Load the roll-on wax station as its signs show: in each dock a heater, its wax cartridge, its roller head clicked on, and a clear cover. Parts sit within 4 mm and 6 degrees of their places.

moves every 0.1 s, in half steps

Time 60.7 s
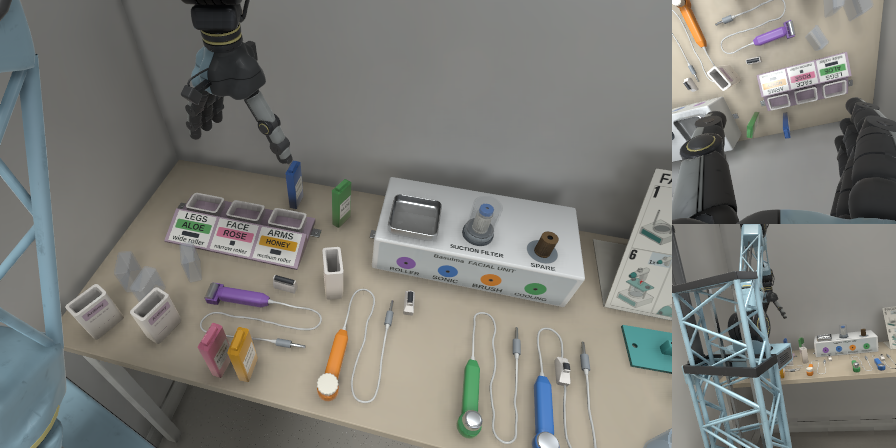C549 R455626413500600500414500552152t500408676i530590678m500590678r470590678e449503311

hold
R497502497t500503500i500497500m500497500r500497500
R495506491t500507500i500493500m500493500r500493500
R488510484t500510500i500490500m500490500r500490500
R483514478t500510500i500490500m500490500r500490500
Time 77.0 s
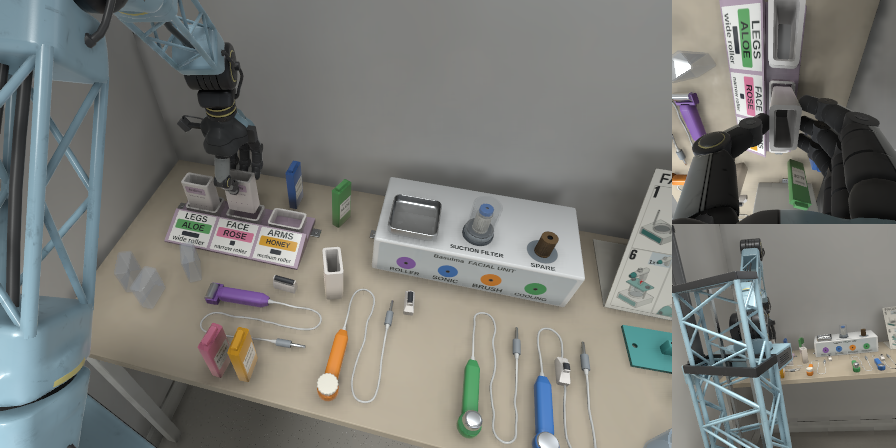C549 R441672435500600502524498597033t500471675i530527678m500527678r470527678e441526347

hold
hold
R500502497503500500500
R500506494
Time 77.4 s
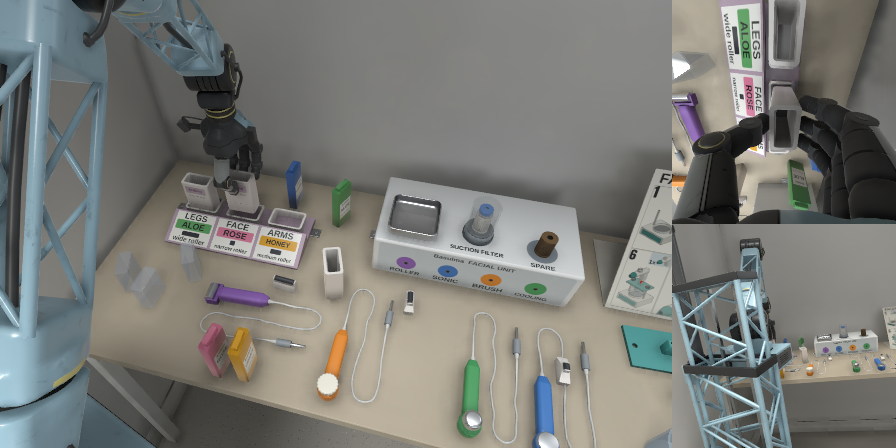C549 R441673435500600503524497597033t500471675i530527678m500527678r470527678e441526347

R500508494503502500500
R500510497503502500500
R499510499
R500514497
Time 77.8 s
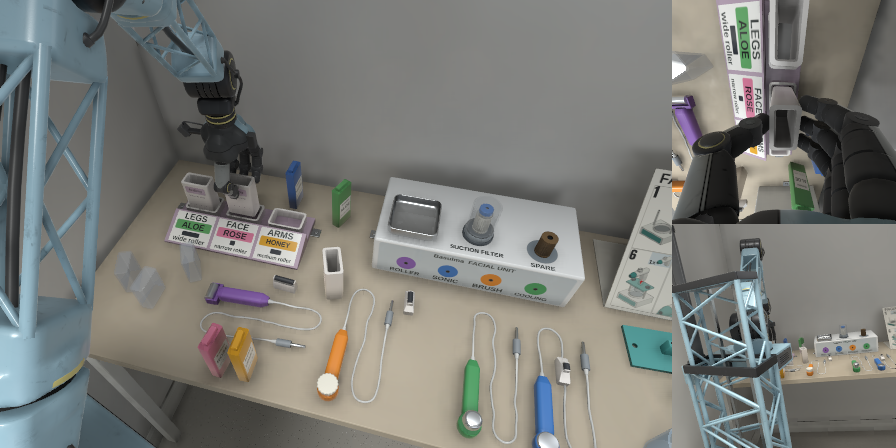C549 R441675434500600505525495597033t500471675i530527678m500527678r470527678e440526347

R500516500
R500518500
R500518500
R501518499
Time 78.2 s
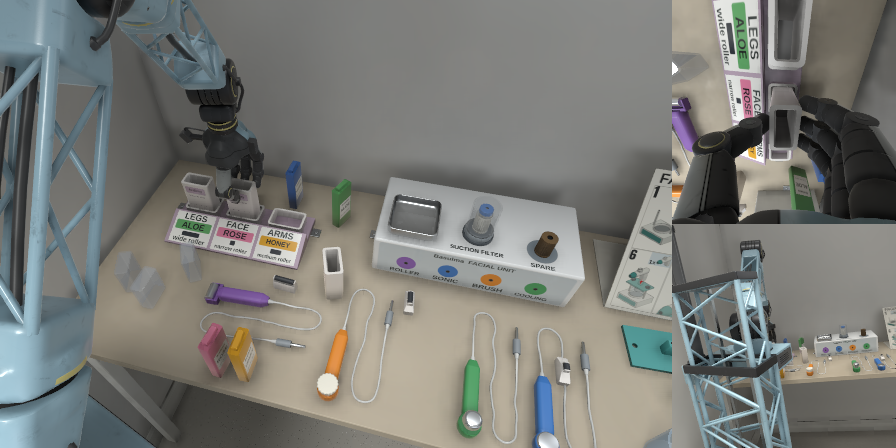C549 R441679434500600505525496597033t500471675i530527678m500527678r470527678e441528349

R501514499
R500508500
hold
hold
Rt500511497i500493498m500494499r500493498
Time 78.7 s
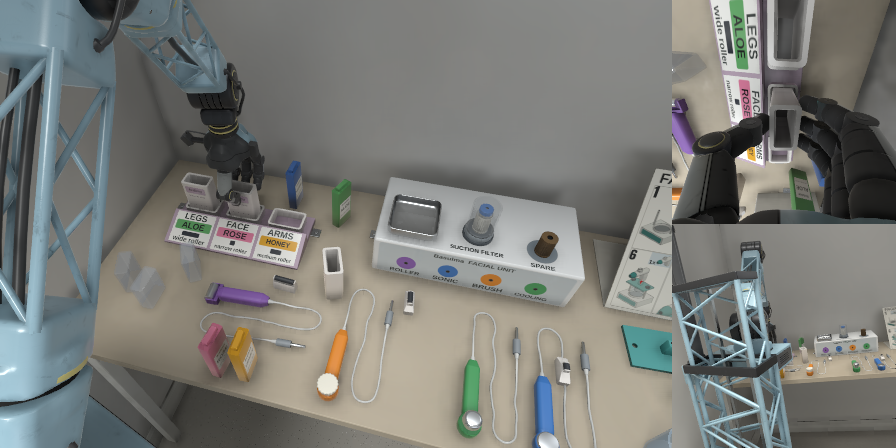C549 R441681434500600505525495597033t500471675i530527678m500527678r470527678e441529350

R499498499t500504499i500498499m500498499r500498499
Rt500499500i500501500m500501500r500501500
R500498500
Rt500499500i500501500m500501500r500501500
Ri500501500m500501500r500501500
Rt500497500i500503500m500503500r500503500
Rt500499500i500501500m500501500r500501500
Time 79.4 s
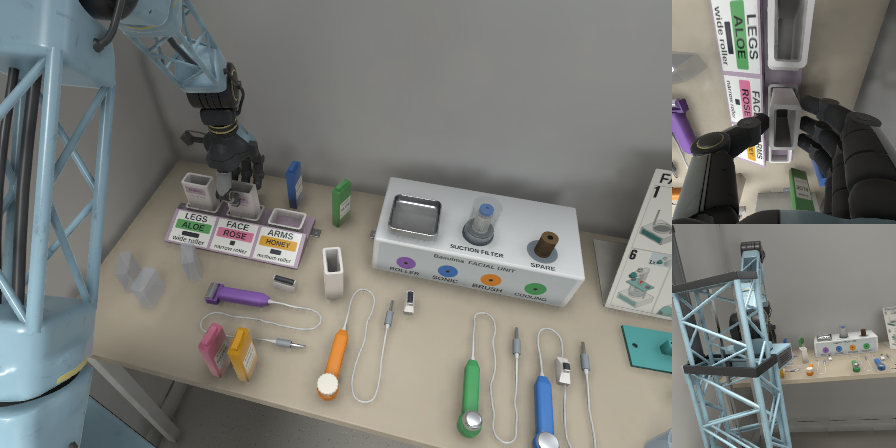C549 R441680434500600505525495597038t500469676i530530678m500530678r470530678e441529350

R501482499t500496500i500504500m500503500r500504500
R504458496t500493500i500506500m500506500r500506500
R521438481500506500500t500492500i500507500m500507500r500508500
R543430461500514500500m500506500
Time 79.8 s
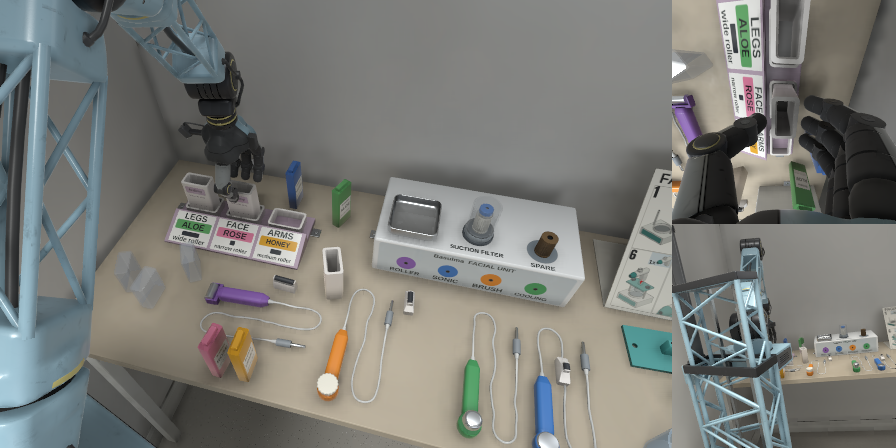C549 R442673433501600505526495596049t500463676i530535678m500535678r470535678e441525346

R568442441500532500500i500503500r500503500
R579462427497552500500
R587486420497564500500
R587498420497568500500
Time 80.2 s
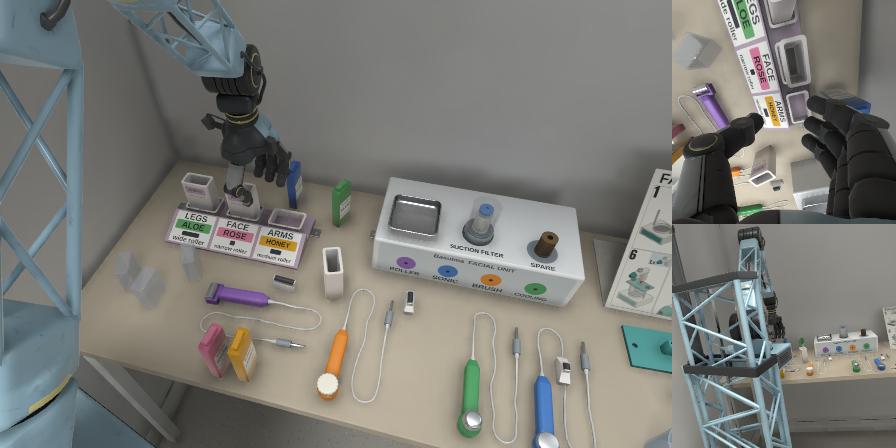C549 R458665419502600504555496583055t500460676i530538678m500538678r470538678e442516334

R590504420497568500500
R590506420497568500500
R590510420499566501500
R588512419499566501500
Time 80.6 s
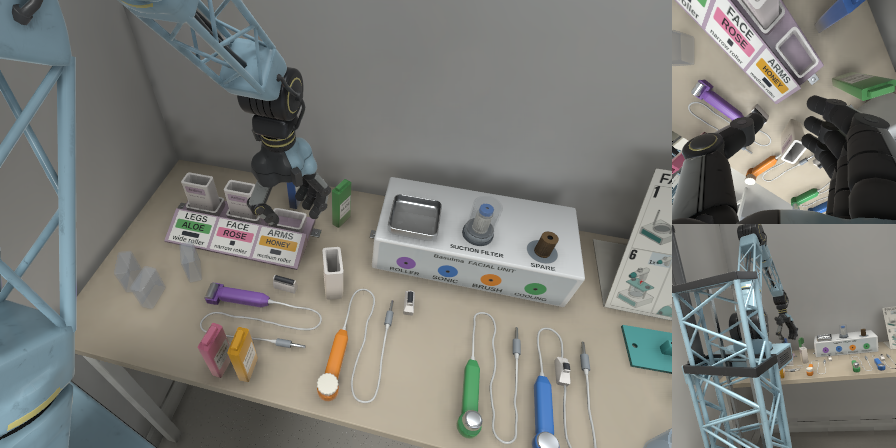C549 R476666403502600502588497548055t500460676i530538678m500538678r470538678e445512328

R587518420497562500500
R582526424497558500500
R566532442499540499500
R544536459
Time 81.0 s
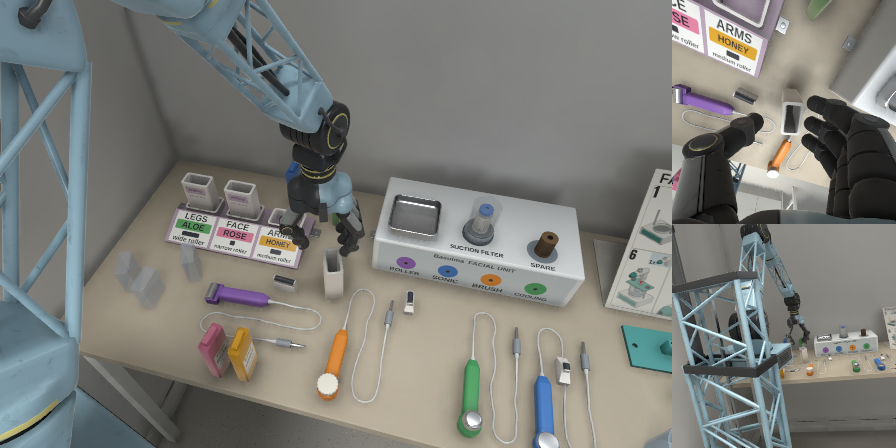C549 R492671387502600500599498510055t500460676i530538678m500538678r470538678e450512327

R522528480
hold
hold
R499500501500500500500
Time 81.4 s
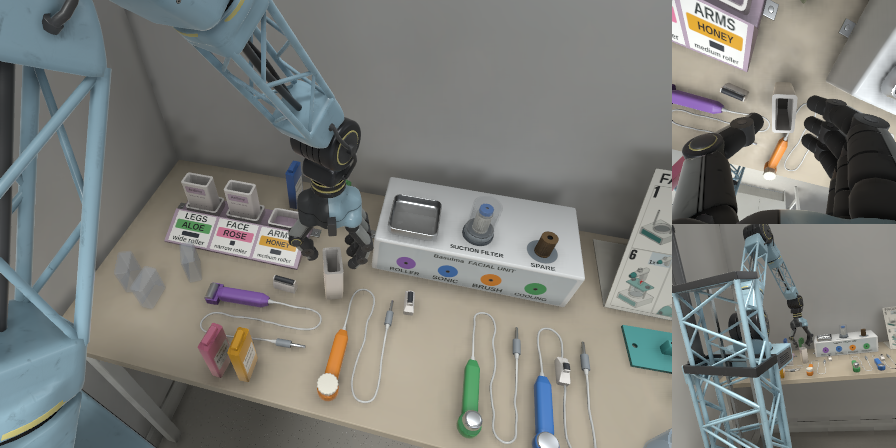C549 R495675385503600500600497509055t500460676i530538678m500538678r470538678e452513328

hold
hold
R501504499
R504514499500498500500i500499500m500499500r500499500
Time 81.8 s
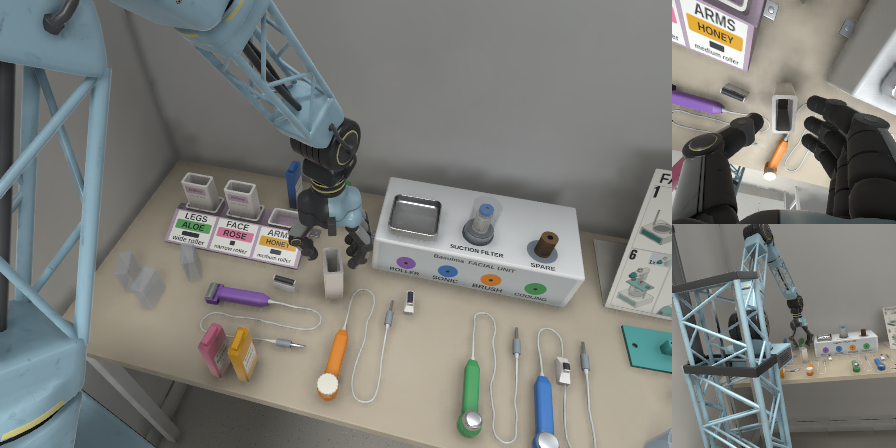C549 R495675385502600500600498509055t500460676i530538678m500538678r470538678e452514329

R506526500t500501500
R503532500t500506499i500496499m500497499r500497499
R500532500t500502500i500498500m500498500r500498500
R500530500t500501500i500499500m500500501r500499500
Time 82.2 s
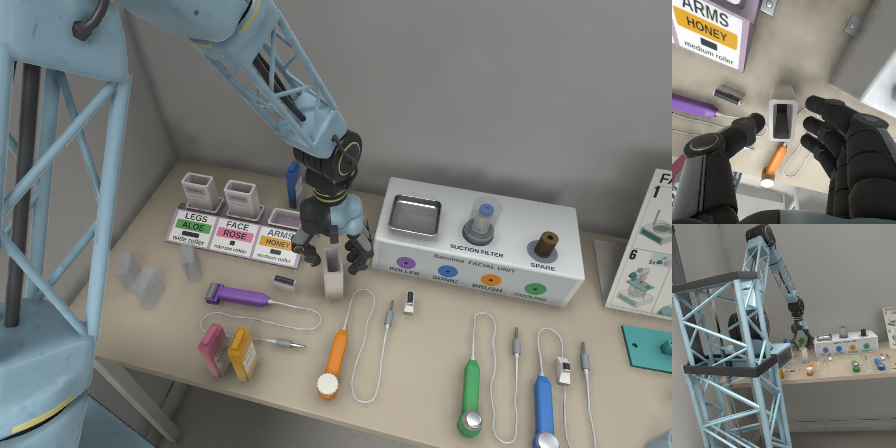C549 R496681385502600500600498510050t500463675i530536678m500536677r470536678e455517332

R500522500t500504500i500497500m500497500r500497500
R500514500t500501500i500498500m500498500r500498500
Rt500504501i500495500m500495500r500495500
R501504499t500506500i500493500m500493500r500493500
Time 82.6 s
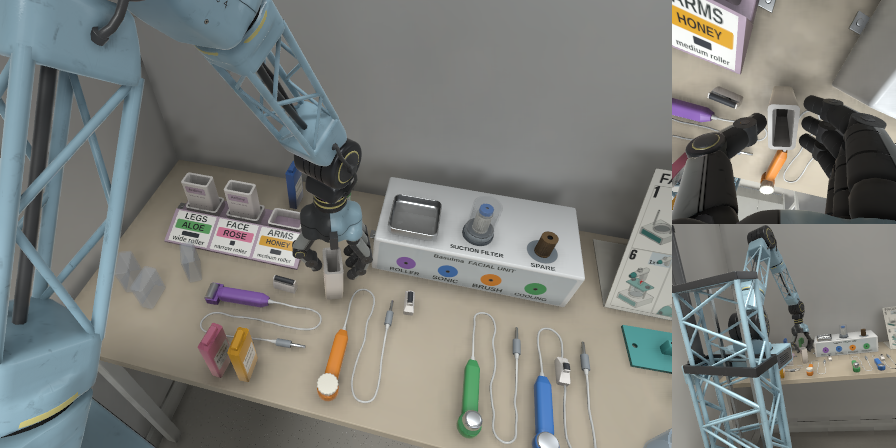C549 R496684385502600500600498510047t500464675i530534678m500534678r470534678e456519334

Rt500510500i500495500m500490500r500490500
Rt500505500i500495500m500495500r500495500
Rt500499500i500495500m500495500r500495500
Rt500502500i500499500m500499500r500499500
